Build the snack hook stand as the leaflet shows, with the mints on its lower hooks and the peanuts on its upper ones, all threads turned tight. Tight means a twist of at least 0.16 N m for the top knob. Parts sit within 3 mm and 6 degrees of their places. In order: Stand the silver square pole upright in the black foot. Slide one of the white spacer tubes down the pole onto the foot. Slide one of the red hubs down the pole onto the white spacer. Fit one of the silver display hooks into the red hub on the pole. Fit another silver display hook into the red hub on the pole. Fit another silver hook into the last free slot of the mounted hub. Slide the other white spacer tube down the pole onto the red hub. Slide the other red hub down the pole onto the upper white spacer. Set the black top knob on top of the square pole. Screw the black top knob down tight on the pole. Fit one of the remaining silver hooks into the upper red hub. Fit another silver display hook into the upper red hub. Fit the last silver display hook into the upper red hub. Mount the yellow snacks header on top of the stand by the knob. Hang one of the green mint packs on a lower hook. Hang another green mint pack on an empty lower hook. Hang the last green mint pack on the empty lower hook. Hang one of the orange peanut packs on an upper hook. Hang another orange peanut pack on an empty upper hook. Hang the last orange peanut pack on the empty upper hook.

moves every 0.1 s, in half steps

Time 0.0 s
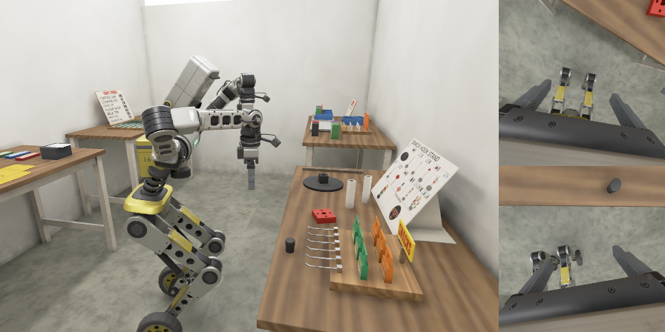C518 R499592487500600500500500400110e437534449 L497565569500600500500500400110e477524637

hold
R500496500 L500496500
R500486500e500486500 L500486500e500486500
R500474500e500472500 L500474500e500472500
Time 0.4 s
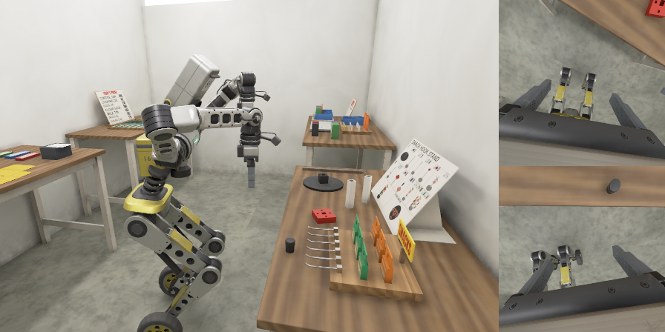C518 R499590487500600500500500400110e437533449 L497564569500600500500500400110e477523637

R500462500e500462500 L500462500e500462500
R500452500e499458501 L500452500e499458499
R500448500e499456501 L500448500e499456499
R500454500e500458500 L500456500e500458500
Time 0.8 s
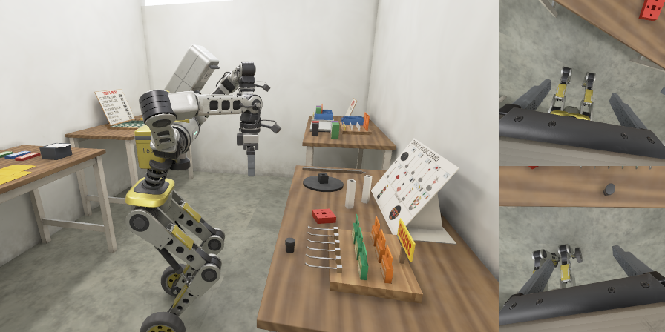C518 R498580487500600500500500400110e437524450 L497554569500600500500500400110e477514637

R500460500e500458500 L500460500e500458500
R500462500e500458500 L500462500e500460500
R500460500e500460500 L500460500e500460500
R500460500e500460500 L500460500e500460500
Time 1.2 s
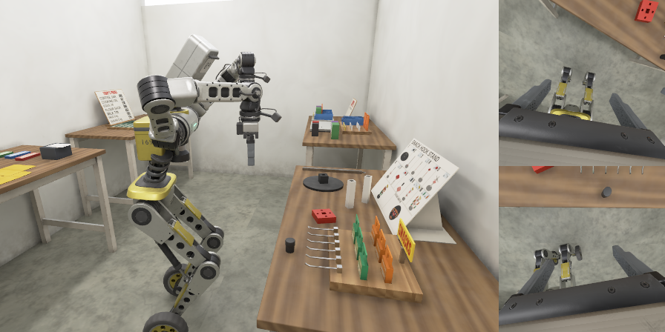C518 R499570487500600500500500400110e437515450 L497544569500600500500500400110e477505637

R500460500e500460500 L500460500e500460500
R500460500e500460500 L500460500e500460500
R500462500e500460500 L500462500e500460500
R500462500e500460500 L500462500e500460500
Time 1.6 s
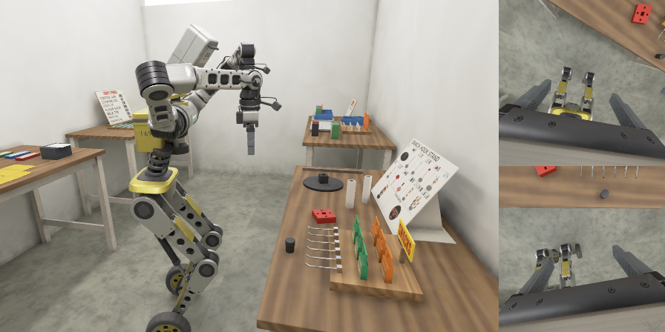C518 R499562487500600500500500400110e437506450 L497536569500600500500500400110e477496637

R500460500e500460500 L500460500e500460500
R500464500e501462499 L500464500e501462501
R500472500e503464497 L500472500e503464503
R500486500e501478499 L500486500e503478503
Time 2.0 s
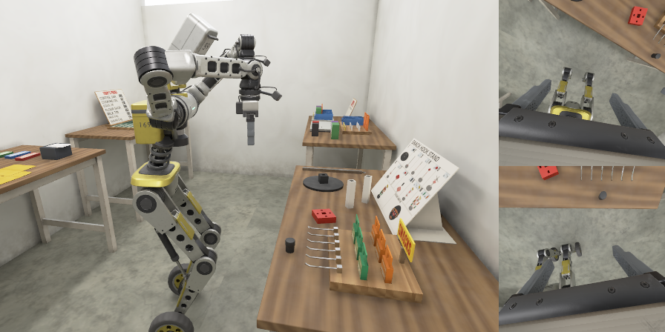C518 R499554487500600500500500400110e437497449 L497528569500600500500500400110e477488637

hold
hold
hold
hold
hold
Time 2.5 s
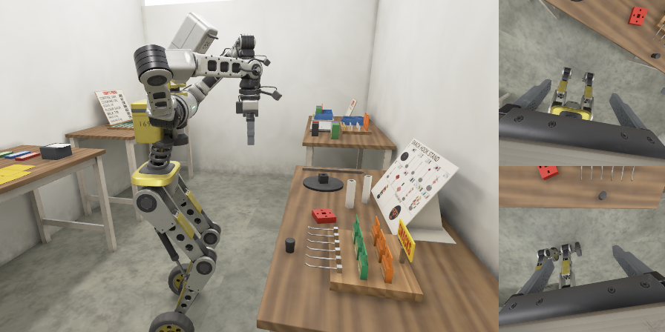C518 R498554487500600500500500400110e437497449 L497528569500600500500500400110e477487637

hold
L500500497496498501500
L497502492493492504500
L494502486489488506500
L493502482483484509500e497502511
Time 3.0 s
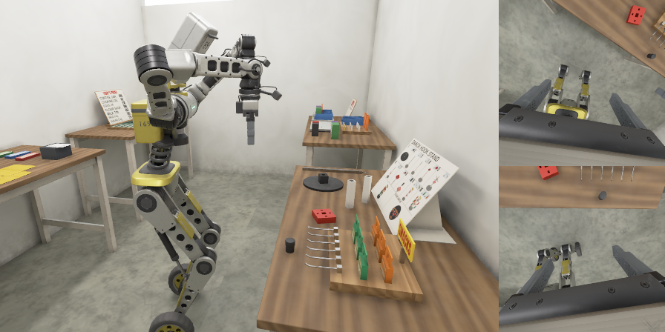C518 R499554487500600500500500400110e437497449 L496528567498600495506495400110e478488638

L491502477479478513500e496502518
L488500472475472517500e497506520
L488496466471468522500e499508524
L490490462466462526500e499510527
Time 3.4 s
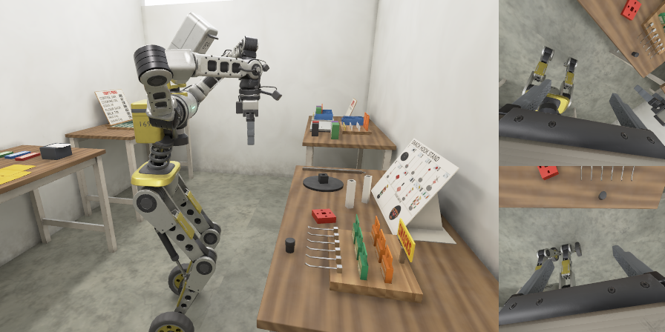C518 R498554487500600500500500400110e437497449 L494528561488596475527479406110e477489642

L491482461464456532500e499512530
L494474458461452537500e498514531
L499466458461448543500e498516534
L509456459460442550500e495518537
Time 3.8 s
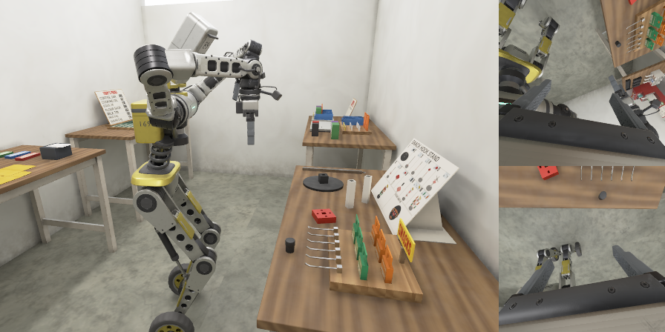C518 R499554487500600500500500400110e437497449 L492523552479580443565468431110e477492649

L521446464456438557500e493518538
L534438471456434566500e492520543
L551432482454432573500e491522541
L568430496452432581500e489526543
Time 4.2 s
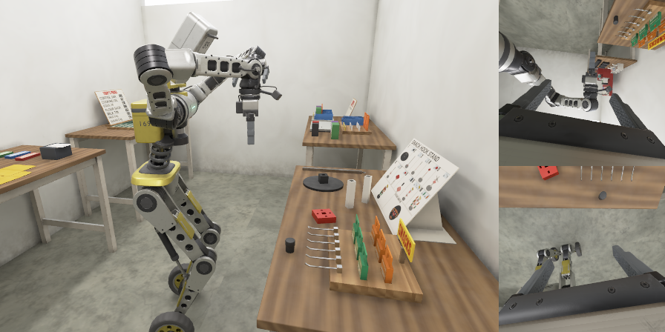C518 R498554487500600500500500400110e437497449 L500510546484545412598495480110e475496657

L585432513449430587500e488526544
L601440534448430591500e485526544
L614454555446430596500
L624474576443430598500
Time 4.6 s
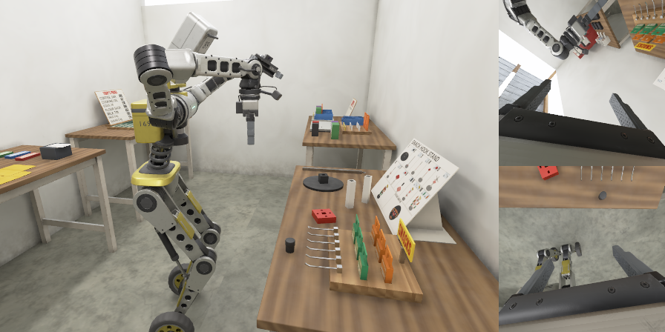C518 R498554487500600500500500400110e437497449 L521497553518507402578560519110e472501667

L627494599439432600500
L625520618435432601500
L618550634434430600500
L601576646434428597500e474530536
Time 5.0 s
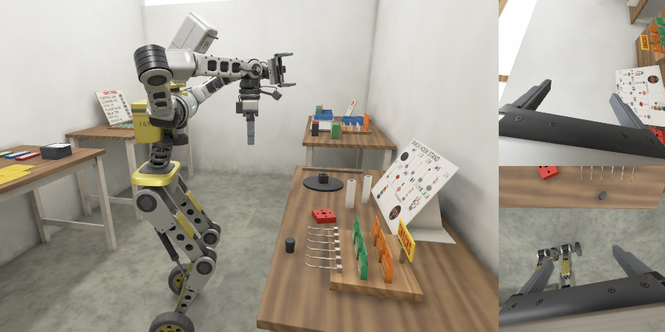C518 R499554487500600500500500400110e437497449 L545500574560496420514599505110e467508676

L580598653433428591500e472528534
L560606662439426583500
L549600670449422573500
L535588676463422561500e480522520
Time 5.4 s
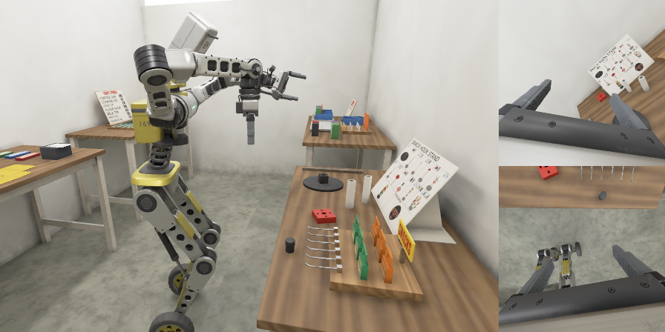C518 R499554487500600500500500400110e437497449 L562523613592522467462574445110e461514682

L517582672471428556500e483524517
L492582657474434556500e486520514
L469582638477442555500e489518511
L451578617480450555500
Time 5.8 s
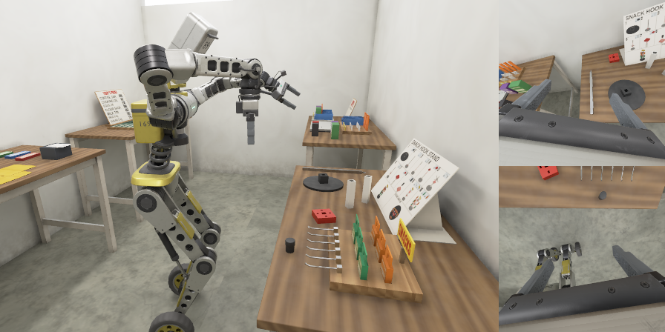C518 R499554487500600500500500400110e437497449 L561542647582558503472545415110e457519686

L438572596478456554500
L430564572480462553500
L429554556481468548500
L428544542482474544500
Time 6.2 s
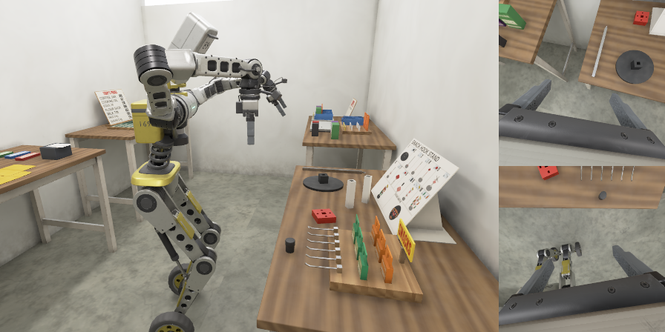C518 R498554487500600500500500400110e437497449 L548555663554583512484524404110e454521688

L431534534482478538500
L438526524484482534500
L446520515486486531500
L455514509488490527500
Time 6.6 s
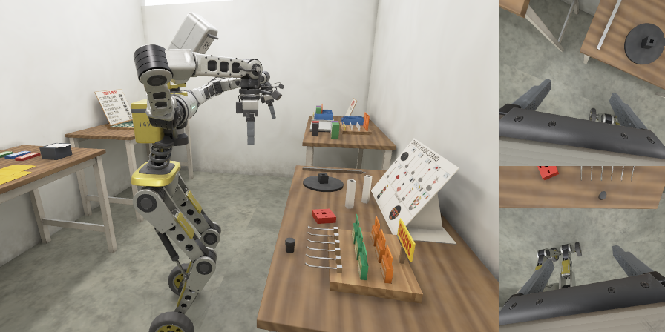C518 R498554487500600500500500400110e437497449 L533563670525597505496506400110e452523690

L463508506489494520500
L473504505493496513500
L483504503497498509500
L493502502499498504500
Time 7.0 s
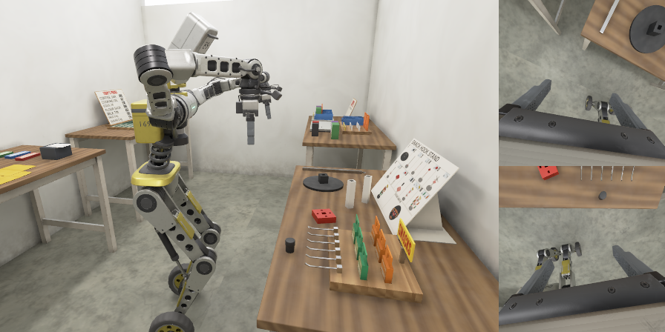C518 R498554487500600500500500400110e437497449 L526564671514599500499500400110e451523690

hold
hold
B500500502
B500500512
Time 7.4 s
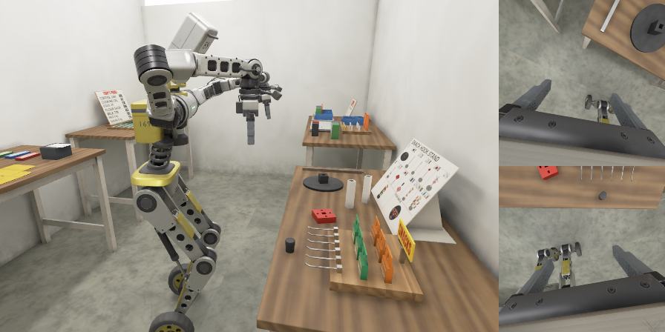C518 R499554487500600500500500400110e437497449 L526564671513599500500500400110e451523690

B500500526
R501500501 L499500501 B500500534
B500500528
B501500513
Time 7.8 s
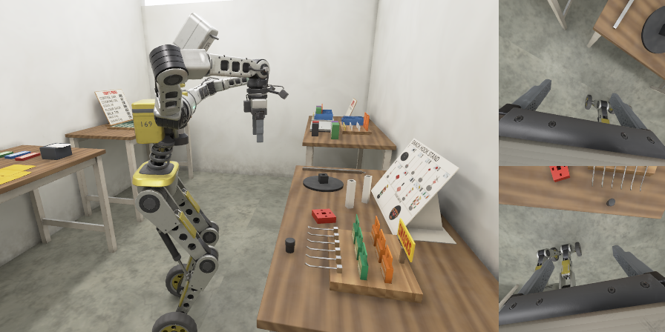C518 R505554495500600500509500400110e447497452 L517564680513599501508500400110e440523693

B508500502
B519500499
R503502500 B532500500
B544500500
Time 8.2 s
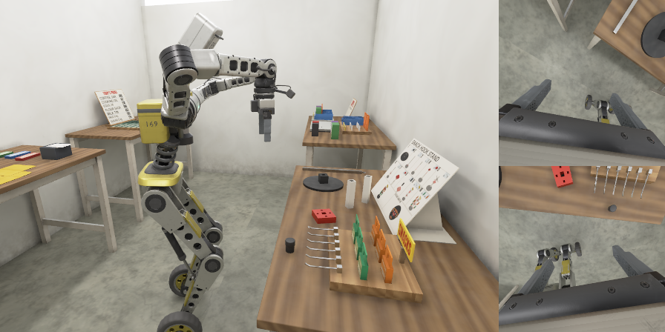C518 R510554495500600500509500400110e455497453 L521564681513599501509500400110e447523694

B553500501
B559500501
B562500501
B562500501
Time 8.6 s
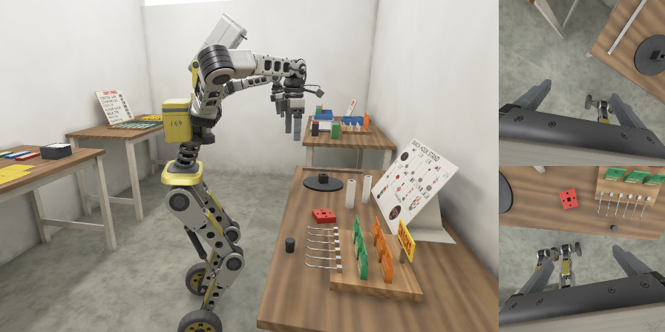C518 R538554498500600500509500400110e480497455 L548564684513599501509500400110e471523696

B560500501
L500500500 B556500501
B548500501
B538500501
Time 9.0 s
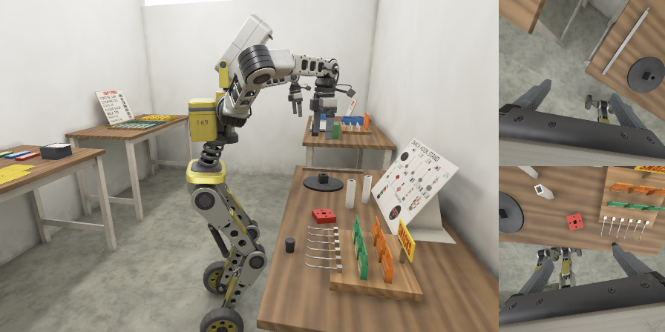C518 R560555501500600500510500400110e505497458 L570564686513599501509500400110e496523699

B527500501
B514500500
B503500496
B499500483
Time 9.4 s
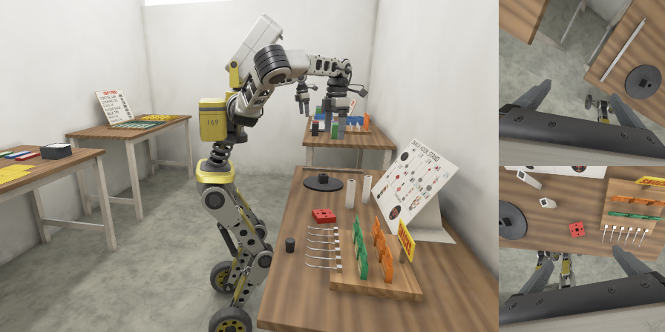C518 R571555502500600500510500400110e512497458 L581564687513599501509500400110e504523699

B499500466
R501502499 L503500497 B500500451
R500500497 L503500497 B501500441
L501500499500502500500 B501500436
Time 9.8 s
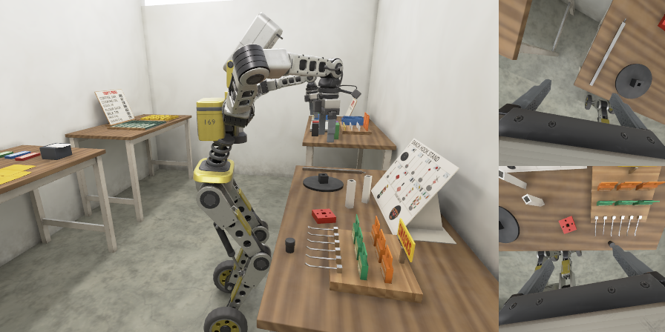C518 R559554489500600500496500400110e496497454 L595564671513599500496500400110e520523694

R499500499 L501500499 B500500437
B500500445
B500500457
R501500501 B500500474
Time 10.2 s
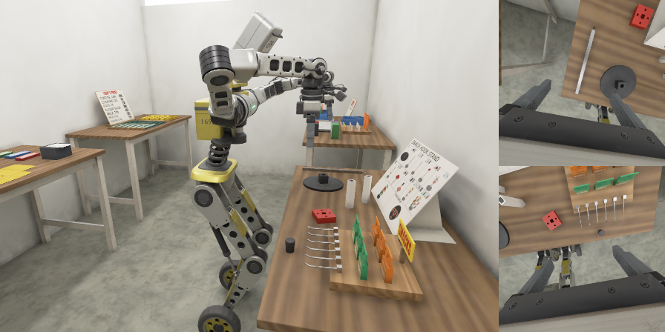C518 R545554477500600500481500402110e475497452 L609564651513599497479500402110e540523685

R503500503 L500500503 B500500490
L499500504500498500500
hold
hold
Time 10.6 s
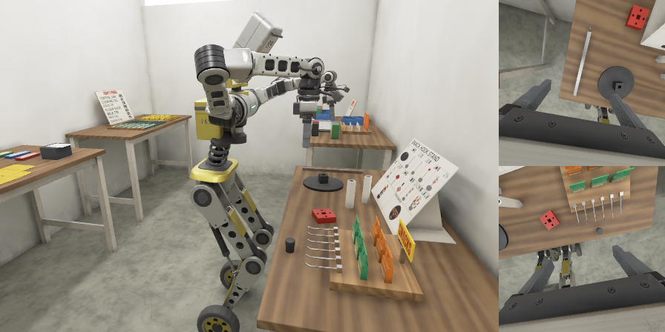C518 R542554475500600500477500403110e474497452 L611564648513599497477500403110e542523684

R500500500
hold
hold
L500522500502500507500
L497546500503500514500
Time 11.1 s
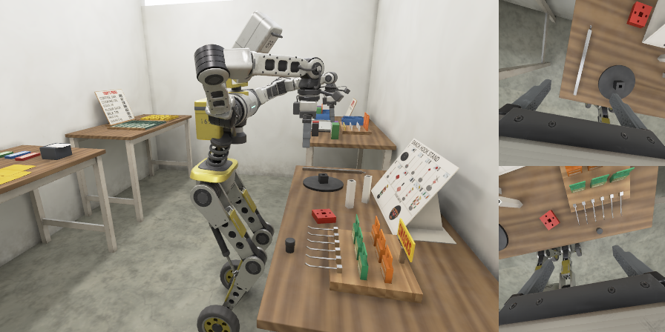C518 R542554475500600500478500403110e474497452 L611565648511599498477500403110e543524683

L497574500505500521500
L496590499506500525474
L494600500507500530500
L496600501507502530460e545518463
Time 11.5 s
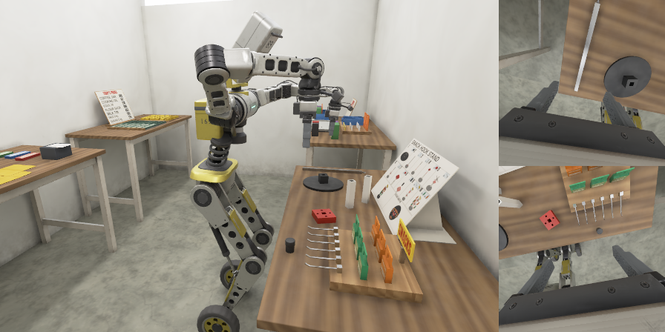C518 R542554475500600500478500403110e474497453 L610587648489599503477500403070e550527679

L497598500506502528472e547524457
L496598499506500528482e547530451
L494598500507500530500
L497596500507500527500
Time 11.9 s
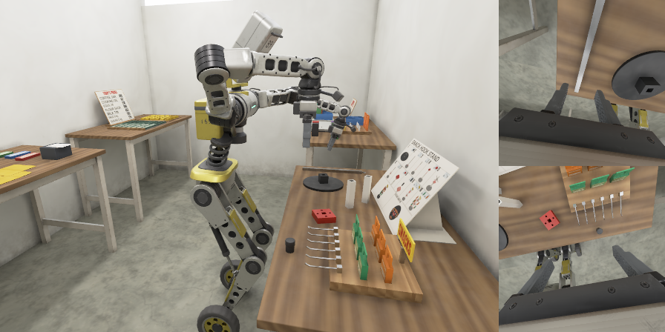C518 R542554475500600500478500403110e474497452 L609606648470595507476500403050e560534668

L497592500507500527500
L497582500506500525500
L497560500505500518500
L499538501504500510500
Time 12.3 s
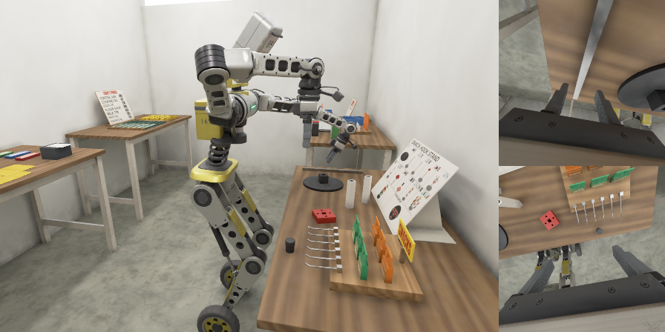C518 R542554475500600500478500403110e474497452 L608623648453587511476500403050e568547652

L500518500501500504500
hold
hold
hold
hold
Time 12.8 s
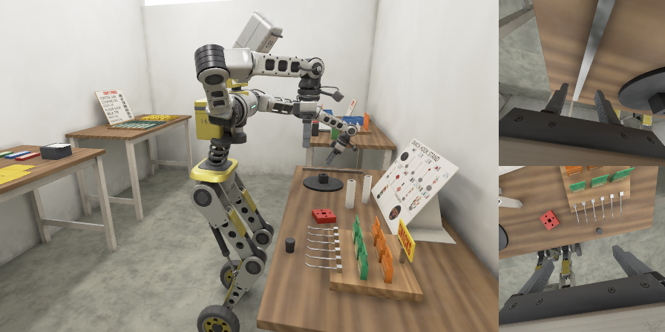C518 R542554475500600500478500403110e474497452 L608625648451586512476500403050e569550649

L489518506
L479536510
L477542509
L480538506501502499500
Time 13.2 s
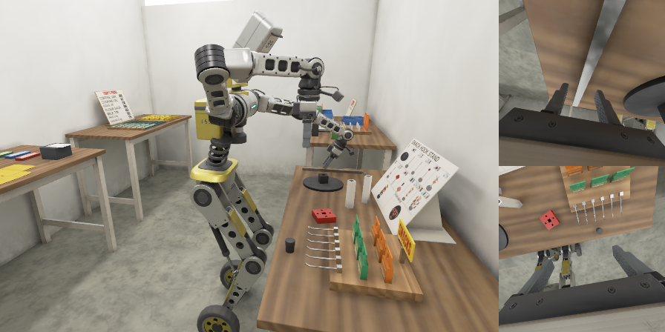C518 R542554475500600500478500403110e474497452 L604632649451586512476500403050e567552652

L482530505
L486522503500500500500e499502504
L492514503
L497508500
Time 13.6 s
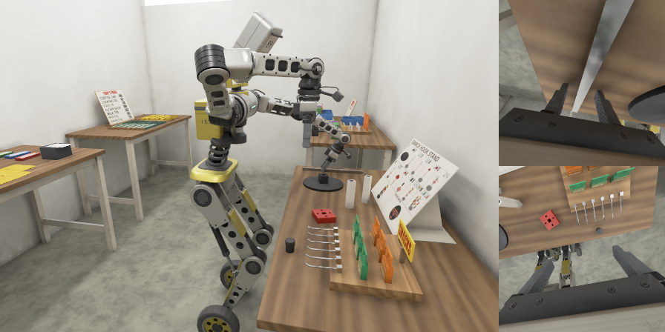C518 R542554475500600500478500403110e474497452 L602637650452587513476500403050e566553653

L499504501
hold
L500500500
L500500500500500500460
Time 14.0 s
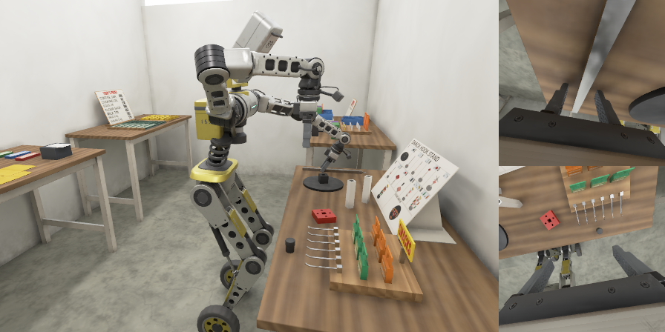C518 R542554475500600500477500403110e474497452 L601637650451587512476500403047e566553653

L500500500500500500460
L500500500500500500468
hold
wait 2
L500488500
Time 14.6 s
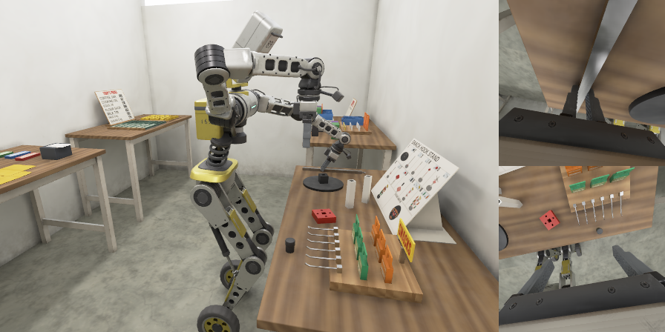C518 R542554475500600500478500403110e474497452 L601637650451587512476500403015e566553653

L500474500
L500456500
L500448500
L500452500
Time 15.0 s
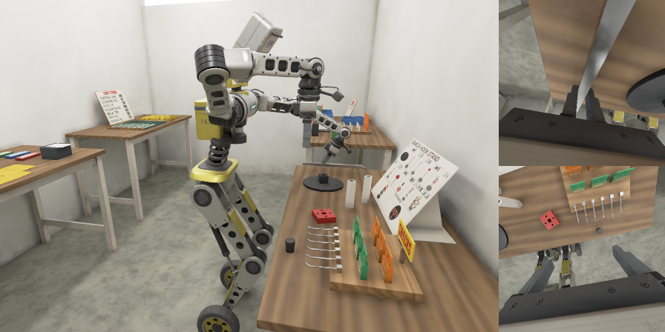C518 R542554475500600500478500403110e474497452 L601628650451587513476500403015e565548657

L500464500
L501482499
hold
hold
L500498500
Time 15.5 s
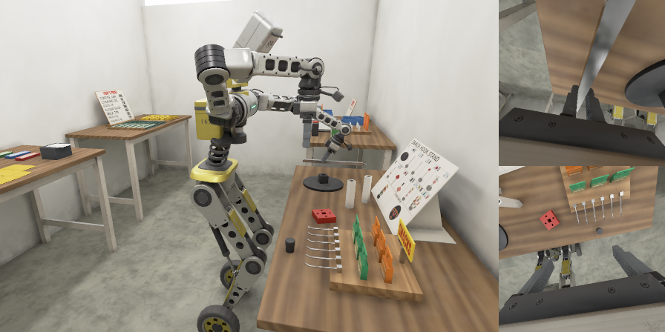C518 R542554475500600500478500403110e474497452 L601625650451586513476500403015e565546659

hold
hold
L501496496498504493500
L500494492497510486500
L498488484494516480500
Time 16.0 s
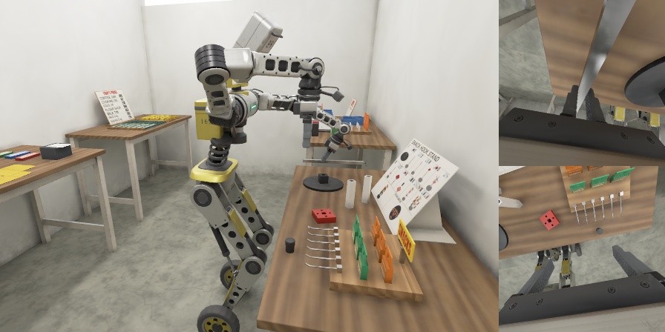C518 R542554475500600500478500403110e474497452 L601624649454588513473501404015e564544662

L498486479491522477500
L498486476490522476500e474468539
L500484475488522475500e476474536
L500484475487522473500
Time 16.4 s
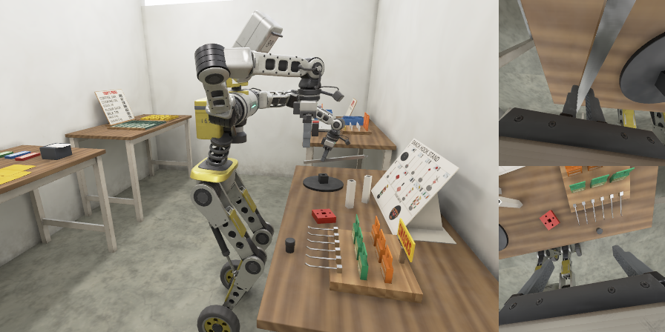C518 R542554475500600500478500403110e474497452 L601622645472595513459500409015e558538670

L497484475485522475500
L498482473486522478500
L498484473486524478500
L497484472483524478500
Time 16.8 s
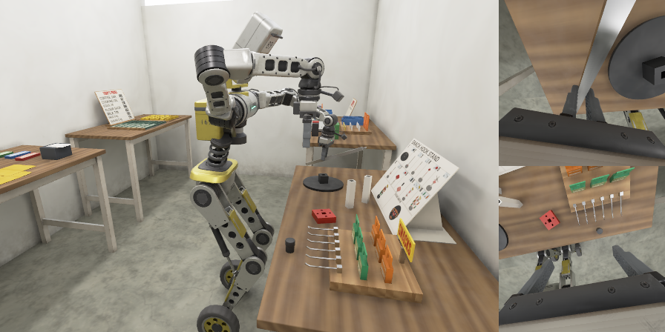C518 R542554475500600500478500403110e474497453 L601618638494600505442501419015e551536678

L497482472481522479500
L497480472481522479500
L497482472481522479500
L497482472480522480500
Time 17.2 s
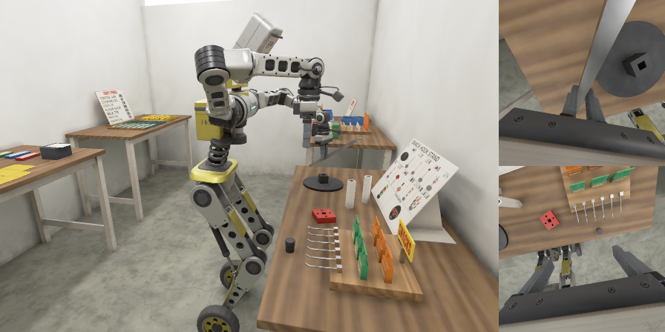C518 R542554475500600500478500403110e474497453 L600615633508599493430500429015e544537684

L494482472479522482500
L494480472477522483500
L493480470477524483500
L493480470476524485500
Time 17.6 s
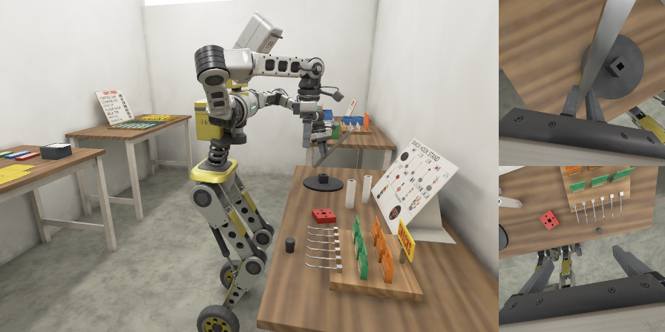C518 R542554475500600500478500403110e474497453 L599611627519595475419500442015e537537688

L493482470474522486500
L493480470476522488500
L491480469476522488500
L491480469474524489500
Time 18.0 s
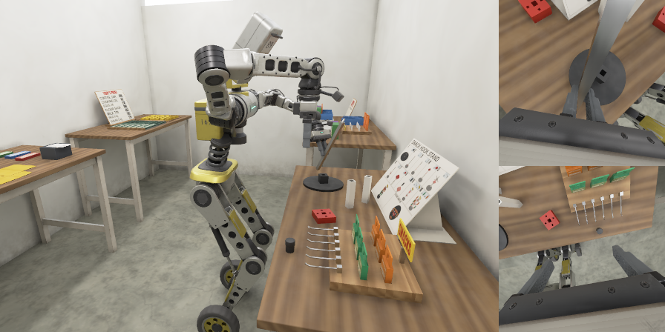C518 R542554475500600500478500403110e474497453 L597606619522585452409500459015e533538691

L490478470473524490500
L490478470473522490500
L490478470474522492500
L488478472473524493500
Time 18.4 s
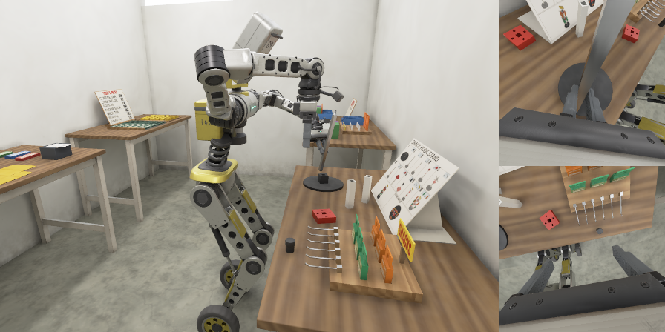C518 R542554475500600500478500403110e474497453 L594602613517572433403500475015e531539692

L488478472472524495500
L488478472473522496500
L487478473475522498500e515500493
L488480478477520497500
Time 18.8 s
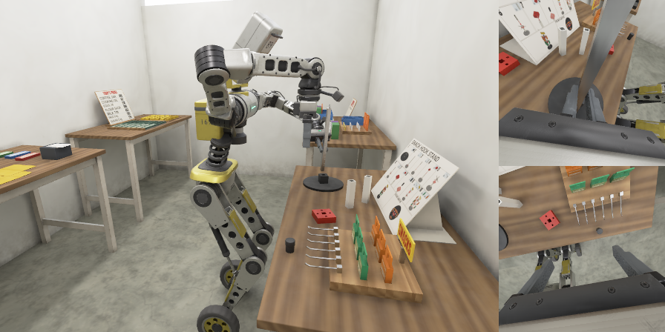C518 R542554475500600500478500403110e474497453 L592597607506557418400500492015e533540690

L493486485483514497500
L496492490
L499496496497502500500
hold
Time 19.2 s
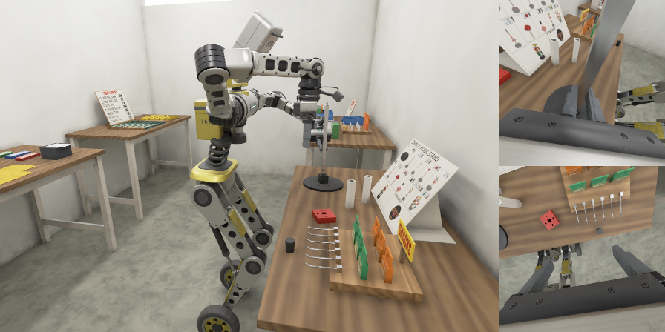C518 R542554475500600500478500403110e474497452 L591596604501550413400500499015e535541689

hold
hold
L498502479
L498506459500502500500
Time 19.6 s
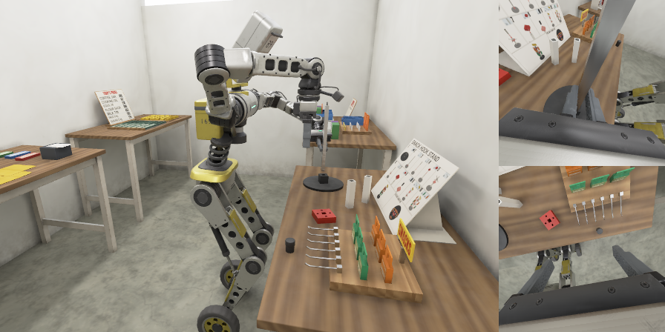C518 R542554475500600500478500403110e474497452 L591596603501550413400500499015e536541689

L498508467
L500510489
L500510500
L501508501
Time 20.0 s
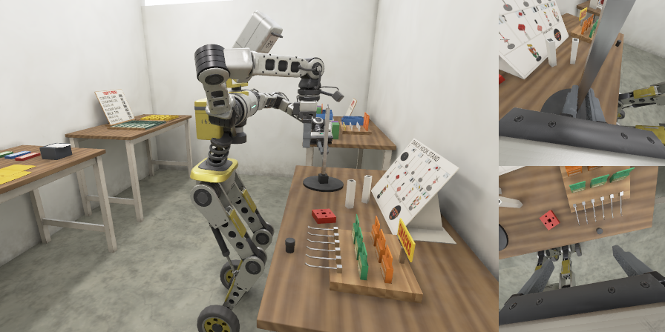C518 R542554475500600500478500403110e474497452 L591598599500550413400500500015e538542687

L501508501
L500508500
hold
hold
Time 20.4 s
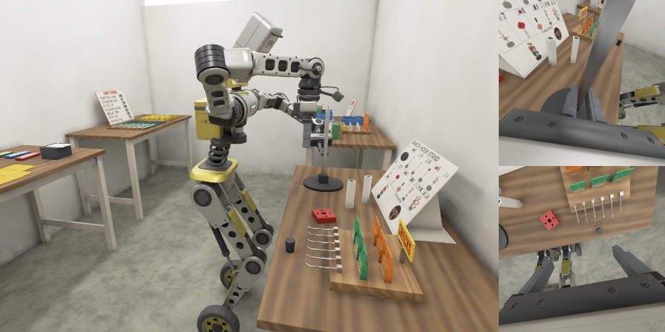C518 R542554475500600500478500403110e474497452 L591600599500550413400500500015e539543687

hold
L499510501
L499520501
L499524501
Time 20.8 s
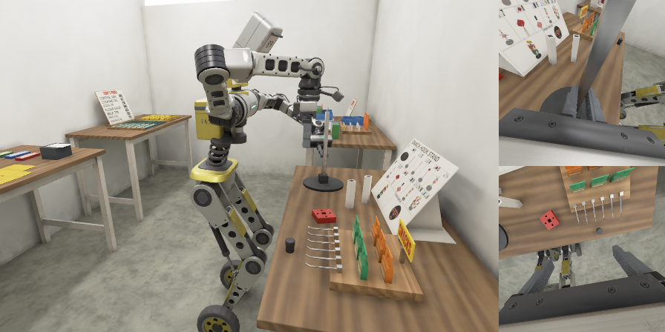C518 R542554475500600500478500403110e474497452 L591603599500550413400501500015e539544687

L500522500501500501500
L500522500
L499522501
L499516501
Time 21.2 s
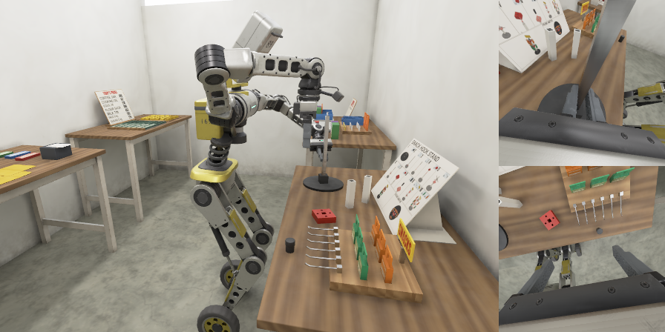C518 R542554475500600500478500403110e474497452 L591608599501550413400500499015e540546686

L500512500e499514499
Le497512500
hold
L499498501
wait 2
